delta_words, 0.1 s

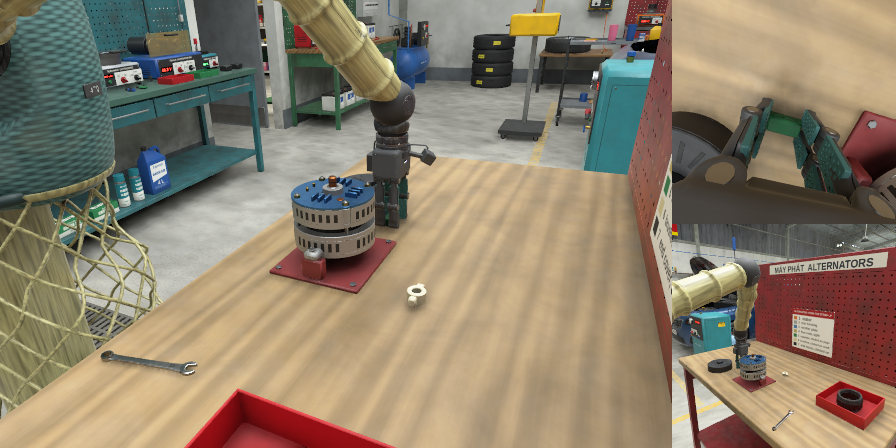R 101 404 904, 0 100 0, -44 0 -90, 39. Camera 424, -2 42 91, 100 4 0

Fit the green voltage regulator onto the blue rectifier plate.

R down 1 close 16
